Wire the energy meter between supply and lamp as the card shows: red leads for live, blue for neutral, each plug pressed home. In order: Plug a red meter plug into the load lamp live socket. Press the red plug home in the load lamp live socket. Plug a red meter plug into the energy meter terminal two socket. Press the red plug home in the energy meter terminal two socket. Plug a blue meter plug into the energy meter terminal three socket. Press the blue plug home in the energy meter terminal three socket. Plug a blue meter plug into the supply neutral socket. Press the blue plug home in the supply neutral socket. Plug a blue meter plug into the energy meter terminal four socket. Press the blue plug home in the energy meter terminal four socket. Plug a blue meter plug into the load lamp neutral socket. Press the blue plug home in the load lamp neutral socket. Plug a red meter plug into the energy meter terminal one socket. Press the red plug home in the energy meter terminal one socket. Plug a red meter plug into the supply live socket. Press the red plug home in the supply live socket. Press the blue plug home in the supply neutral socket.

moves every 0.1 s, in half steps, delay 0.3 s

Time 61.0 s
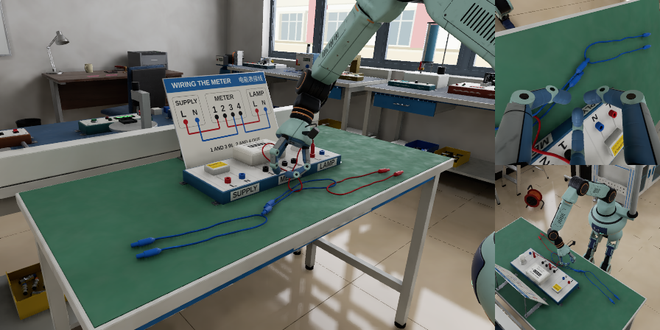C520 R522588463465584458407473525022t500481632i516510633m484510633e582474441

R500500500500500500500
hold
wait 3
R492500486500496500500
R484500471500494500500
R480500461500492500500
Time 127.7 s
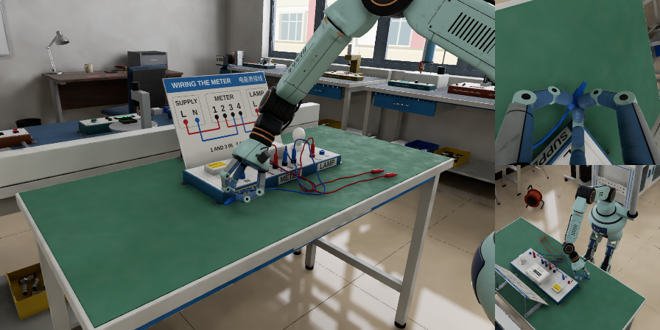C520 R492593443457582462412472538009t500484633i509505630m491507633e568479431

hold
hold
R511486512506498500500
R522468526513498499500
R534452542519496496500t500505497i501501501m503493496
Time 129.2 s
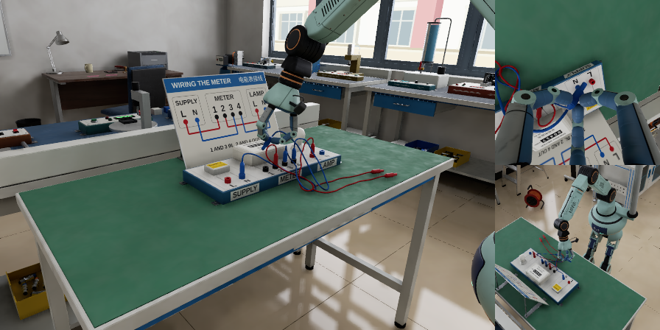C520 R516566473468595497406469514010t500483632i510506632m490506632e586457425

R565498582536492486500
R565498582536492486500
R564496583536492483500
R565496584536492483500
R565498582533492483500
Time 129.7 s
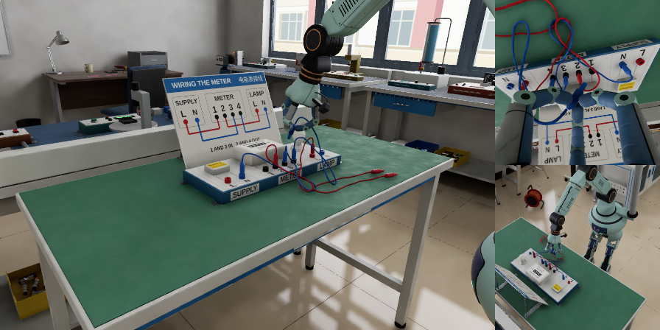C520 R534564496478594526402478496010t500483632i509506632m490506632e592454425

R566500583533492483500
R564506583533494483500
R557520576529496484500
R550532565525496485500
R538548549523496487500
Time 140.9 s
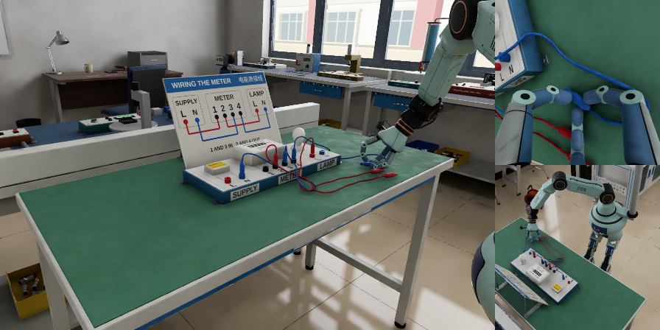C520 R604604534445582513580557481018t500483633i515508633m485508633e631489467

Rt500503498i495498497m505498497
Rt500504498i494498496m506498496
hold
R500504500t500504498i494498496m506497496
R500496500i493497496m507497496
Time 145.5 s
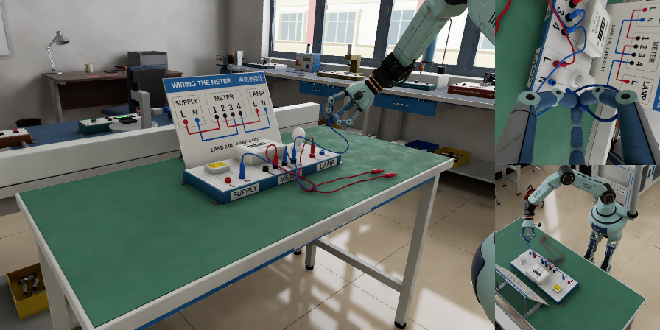C520 R569567536431570515461445574009t500490630i512505632m488506633e617472456

R497536500535468497500
R500534500530474497500
R500534500518484499500
R500534500507494499500
R500522500
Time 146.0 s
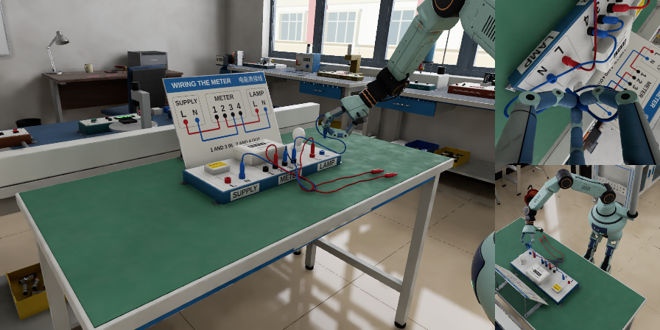C520 R566577536428568516440428534009t500490630i512505632m488506633e616478460

R500508500500500500500
hold
hold
hold
hold
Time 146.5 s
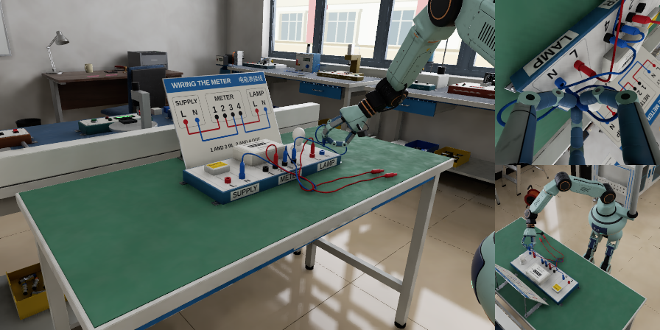C520 R566583536428567516437426523009t500490630i512505632m488506633e616482462

hold
R500510500
R500520500501500501500
R499518501
R497510503
R496506504
R496504504
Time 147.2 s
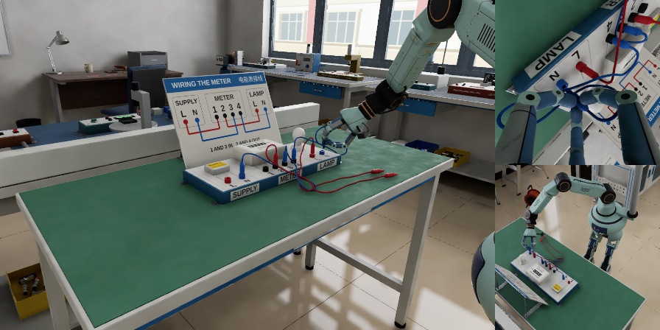C520 R566585536427567516437426523009t500490630i512505632m488506633e616484463

R499506501
R500508500
R501508499
R501510499
Rt500502500i491497495
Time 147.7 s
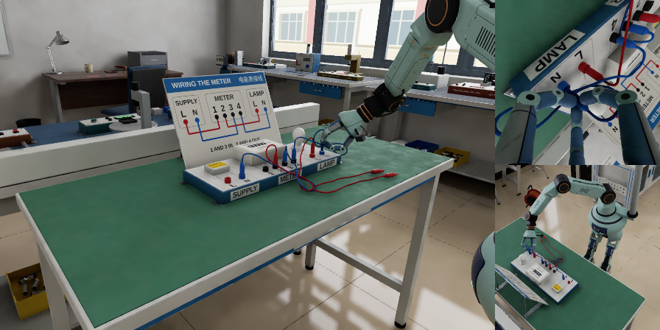C520 R565587537427566516437426523009t500490630i512505632m488506633e615486464

hold
Rm509496494
hold
hold
hold
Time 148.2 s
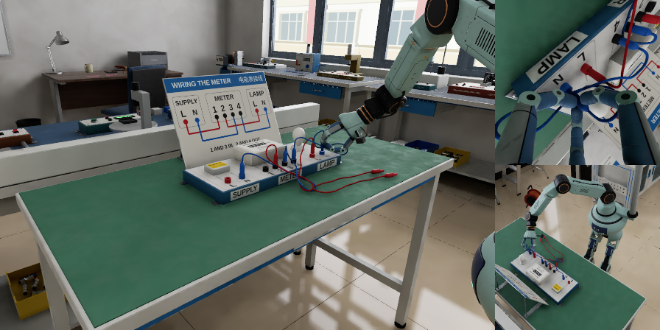C520 R565588537427566516437425523009t500491630i512506633m488506633e615486464

hold
R501504499
R503504497
R502506496
R500508497
R501508499t500502499
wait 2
Rm509495494
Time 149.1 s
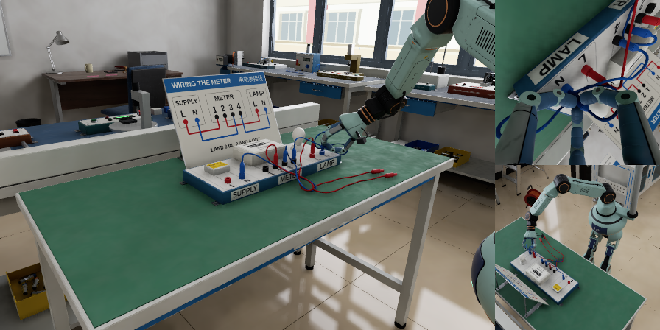C520 R566589536427566517437425523009t500491630i513505633m488506633e616486464

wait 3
Rt500501500i492497495m508496495
Rt500495501i497500497m502499497
Rt500489503i504504499m496503499
Rt500488503i506505500m494504500
Ri506505500m493504500
Rt500497500i504503501m496503500
Rm499501500
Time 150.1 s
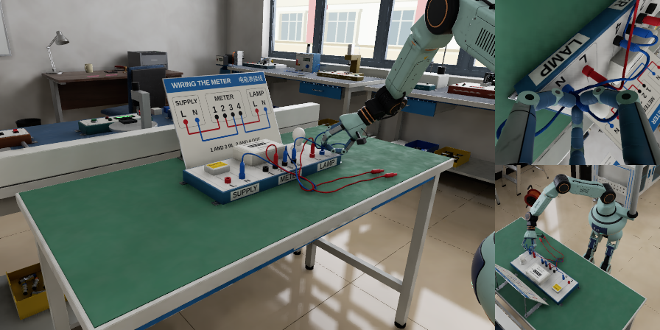C520 R566589536427566516437426523013t500486631i513506632m487507632e616486464

hold
Ri499500500
hold
R499500501496502496500
R497500500488508487500
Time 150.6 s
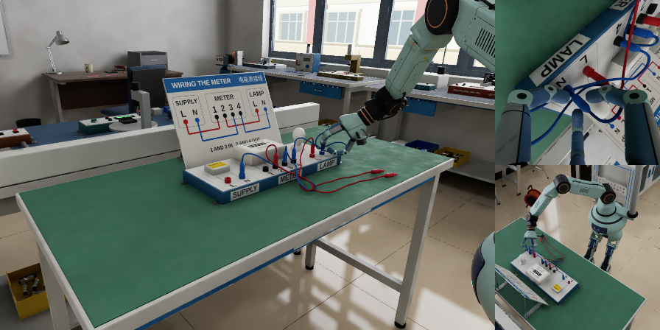C520 R566589536427566516437426523027t500479632i519511633m481511633e616486464

R496500501481514480500
R494500503478518474500
R494500503477522469500
R496500501476524468500
R494500503478524468500
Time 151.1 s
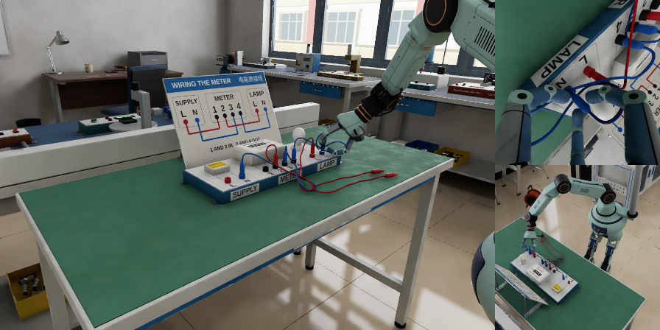C520 R565590536434574514433433533026t500479632i518511632m482511633e614485463

R494500503480526467500i501500500
R494500503480528467500
R494500503483528467500
R494502503486530467500
R494500503487530466500
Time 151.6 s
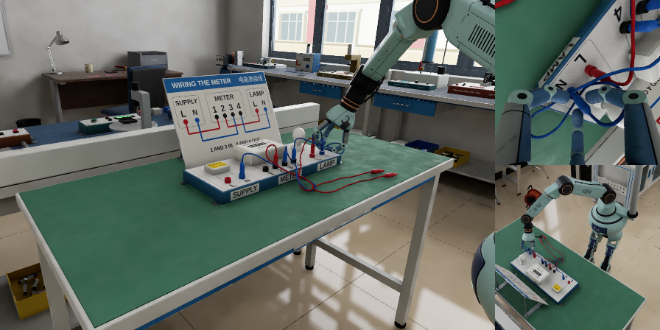C520 R565590537460591508428463559026t500479632i518511632m482511633e606485461

R496500501488528467500t500505500i496498500m504497500
R497500503494524473500
R499500501496516481500i496498500m504497500
Rt500504500i496498500m505498500
R500502500i496498500m505498500
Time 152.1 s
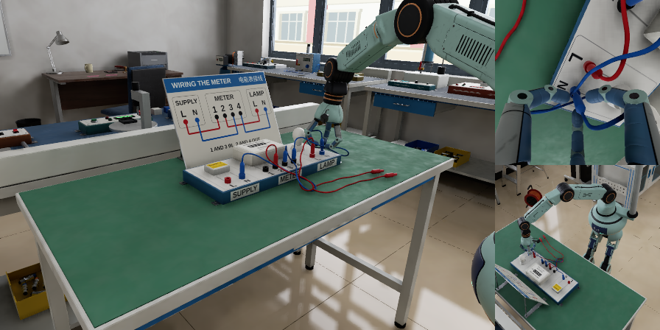C520 R565590537491600501440494580025t500480632i518511633m482510633e598493461

R500502500t500504500i496497500m505498500
Rt500499500i496497500m505497500
Rt500501499i497498498m503498498
Rt500505497i494497496m506497495
Rt500507496i492496494m508496493
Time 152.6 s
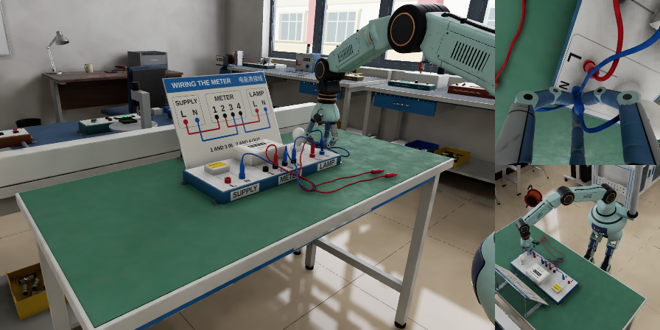C520 R565590537500600500446500584013t500485633i513508633m489507633e595497462

hold
Rm508496495
hold
R500502500503500503500t500510495i487493490m513492490
R503500500508500512500t500516490i480489482m520488481
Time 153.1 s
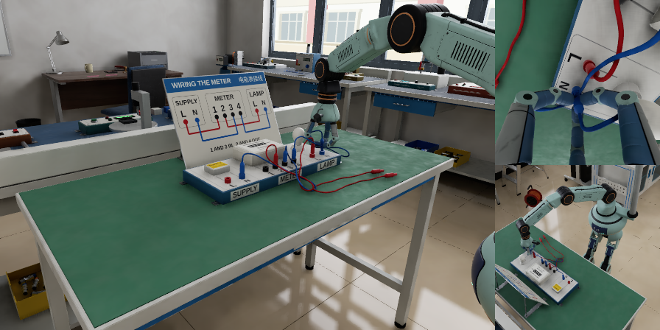C520 R565590537500600500446500584010t500486632i512506633m490506632e595497462

R503504500509498513500t500518488i477487478m523487477
R501510501i478487478m524486476
R499516501t500516491
R497522503t500514494m524485475
R499528501t500508501i477486476m526485473
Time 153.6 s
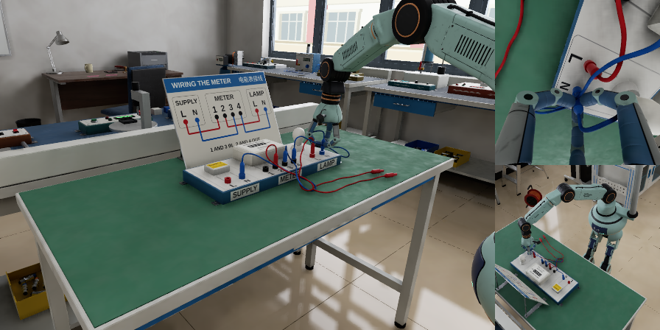C520 R565590537494600504446494584009t500488629i510507632m489507633e597491460

R500532503t500508503
R500534503t500507504
hold
R499530501m526485474
R499524501
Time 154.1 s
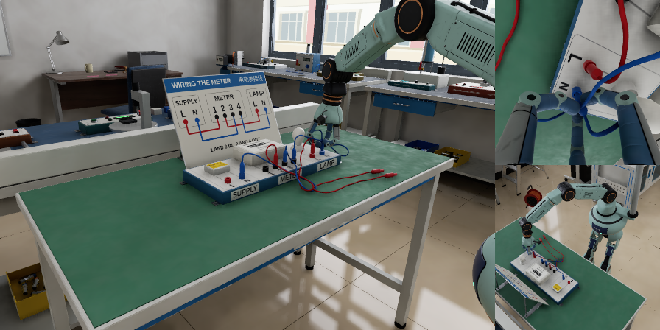C520 R565590537492599507445490583007t500494620i512507633m487507635e597490460

R499518501
R500514503
R500512503
hold
Rm526485473
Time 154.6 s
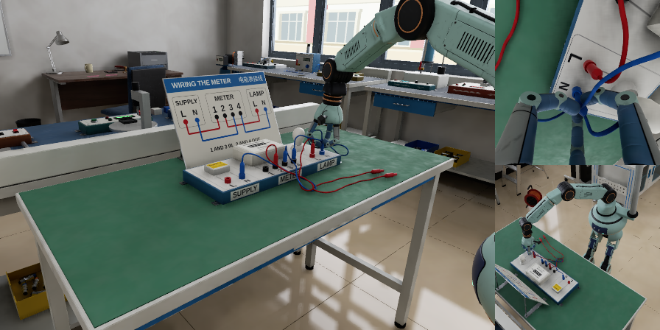C520 R565590537493600506446491583006t500494619i512507633m488507635e597490460

hold
hold
hold
hold
hold
hold
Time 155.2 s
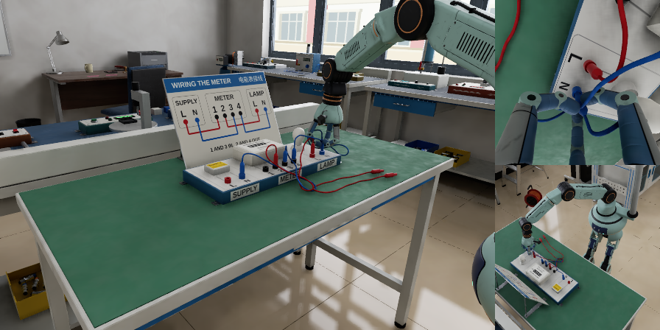C520 R565590537493600506445491583006t500494620i512507634m488507635e597490460

hold
hold
R499512501499500501500
R501508499504500510500
R506504497511498517500
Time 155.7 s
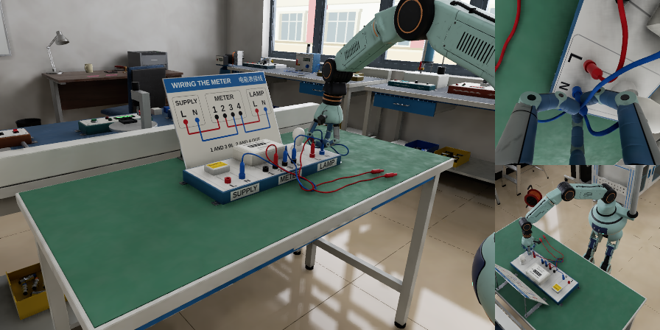C520 R565590537493600506446491583006t500494620i512507634m488507635e597490460

R506508497507500513500
R504516499501500504500
R501522499
R501528499
R501534499
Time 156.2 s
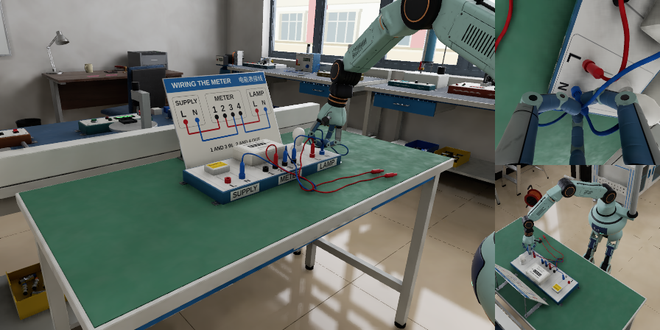C520 R565590537484598512447481582006t500496620i512508634m488507635e600484458

R501540499
R501540499
hold
R503530497
R503522497
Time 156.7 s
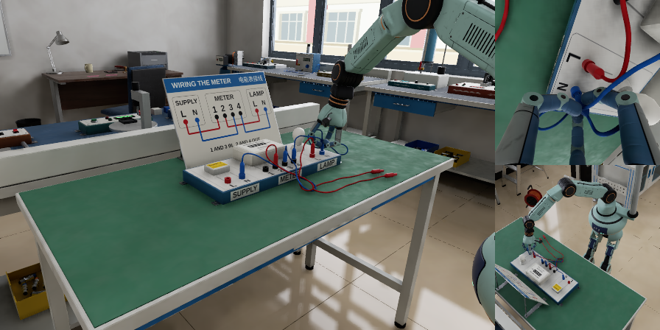C520 R565591537483597514447479582005t500497619i512508633m488507634e600484458

R501516499
R501512499
hold
hold
hold
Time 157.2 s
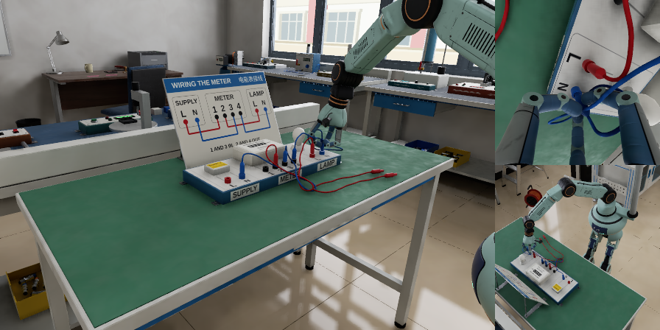C520 R565590537483598514447479582005t500497619i512508633m488507634e600484458

hold
hold
R503508497503500509500
R506504497508498517500
R504510499505498512500
R499514501501500504500t500501508i480493483m520489480
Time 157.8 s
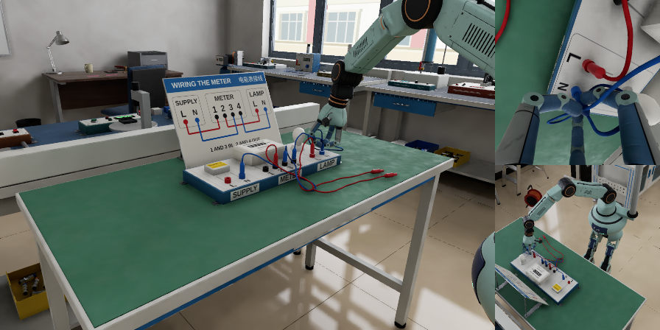C520 R565590537482597514447479582004t500498619i513506634m488507635e600484458

R497518500
R497522500
R496526501t500501508m520488480
R496526504t500501508i481494482
R496518504m521487479
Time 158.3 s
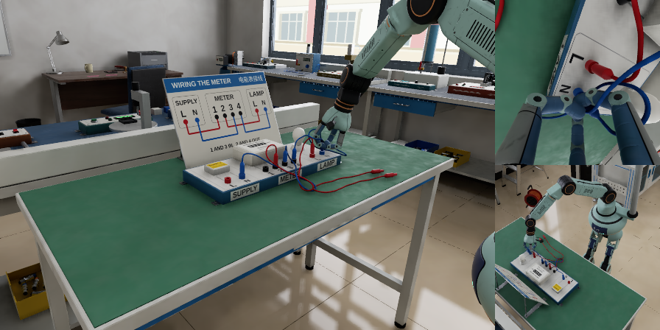C520 R567592536475595518448472581000t500502617i506499629m494503630e602482458

hold
R494502503
R494492503
R496488504t500502508
R496488504i481494481m521487478
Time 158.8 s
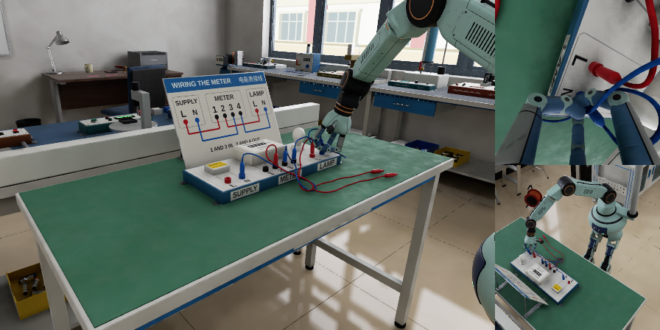C520 R567595536475595518448471581000t500502616i505498629m495504630e602483458

Rm521487477
Rt500503506i480494480m522487476
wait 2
Rt500500507i483494482m519488479
Rt500491510i495500492m507495490
Rt500483511i509509500m492504498
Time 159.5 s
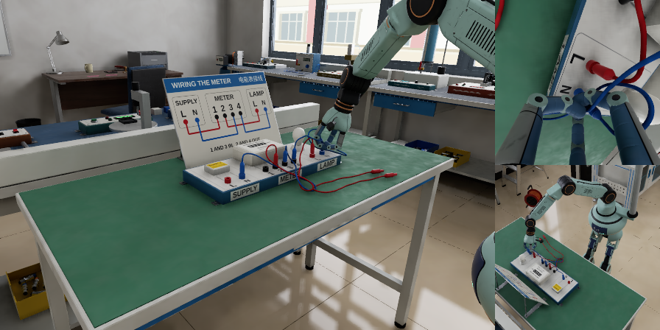C520 R567593536475595517448472581000t500503618i505498631m495504632e602482458

Rt500478512i515512502m486507500
Rt500476514i516513502m485509500
Rt500484509i512511502m491506501
Rt500494504i505507501m497502501
Rt500499502i499502501
Rt500501500i497500501
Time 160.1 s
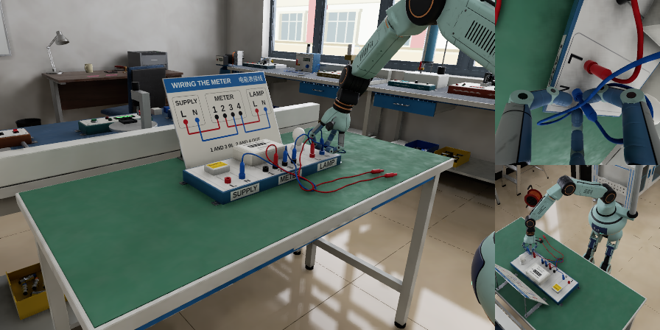C520 R566593536475595517448472581025t500480630i519509632m482510632e602482458

Ri497498500m501500500
hold
hold
hold
hold
R496496501495500491500
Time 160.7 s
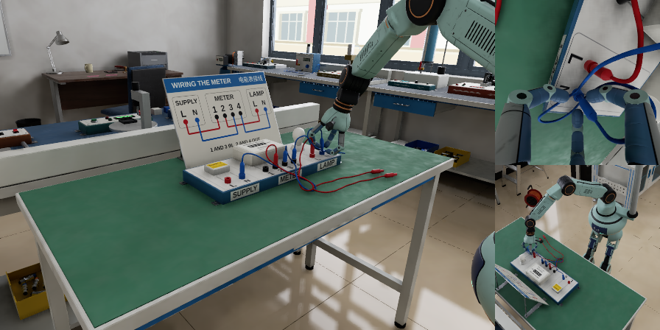C520 R566593536475595517448472581029t500478633i519511633m481511633e602482458

R491494505489500483500
R491494508487500480500
R494492508487500480500
R494492508487502480500
R493494507489502480500
R496496504493500487500
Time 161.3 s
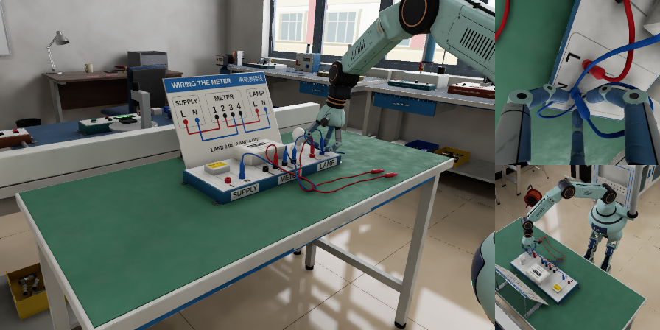C520 R565591537486599509445485582028t500478633i519511633m481511633e599487459

hold
R500500500
Rt500505500i496498500m504497500
hold
Ri496498500m504497500
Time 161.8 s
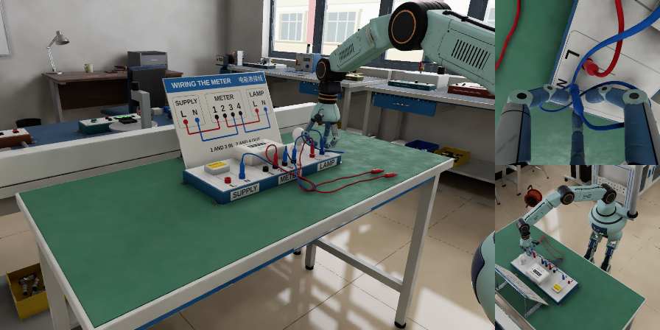C520 R564590538498600503445497583028t500478633i519511633m481511633e596495462

Rt500504500i496498500m505498500
R500498500t500504500i496498500m505498500
Rt500504500i496498500m505498500
Rt500505500i496497500m504497500
Rt500499500i500500499m504497500
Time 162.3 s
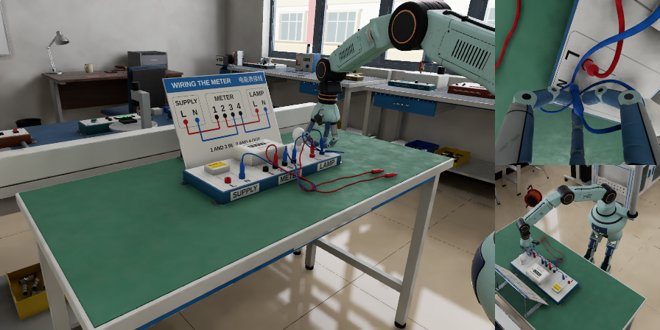C520 R564590538498600503445496583016t500484633i514508633m487508633e596495462

Rt500503498i497498498m503498498
Rt500505496i493496495m506496495
Rt500507496i491495495m507496494
Rt500506497i493496496m505497496
hold
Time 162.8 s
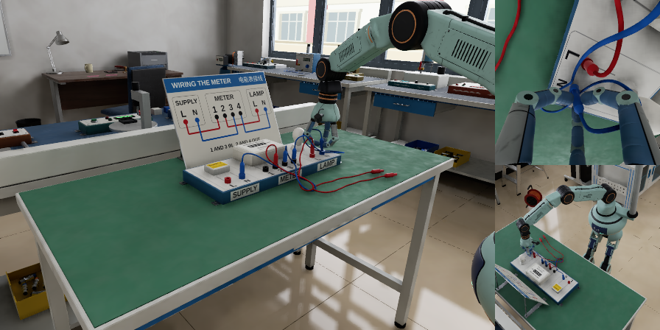C520 R564590538498600503445496583011t500485633i512507633m490506633e596495461

hold
R499502501m506497496
Rt500507496i493496495m506496495
Ri492495495m507496495
hold
hold
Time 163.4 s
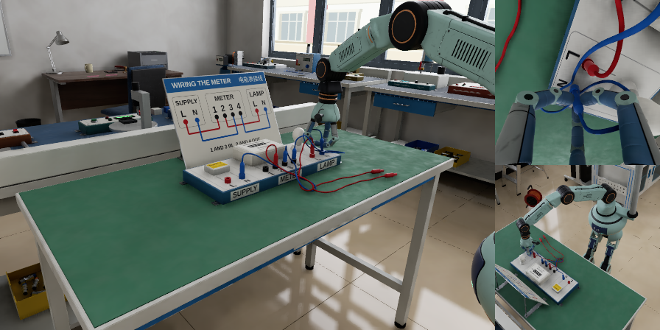C520 R564590538498600503445497583010t500486633i511507633m491506633e596495462

R501502499505500506500
R504502496512500510500
R504504496510500507500
R501506499
hold
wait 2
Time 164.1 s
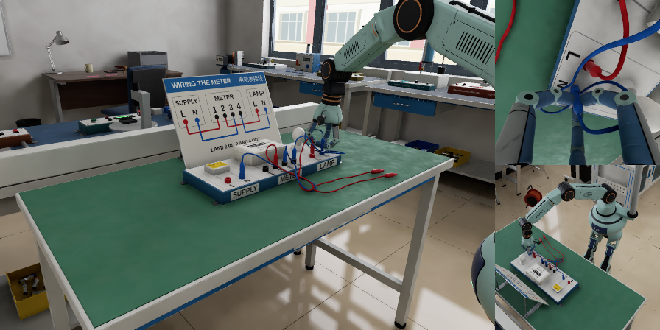C520 R565590538493599508445489583009t500486633i511507633m491505632e597489460

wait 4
Rt500511492i487492489m513492489
R500506500t500517487i480488481m520488481
R500508500t500520484i477486477m523487477
R499512501i477486478
R500518503
R500524503
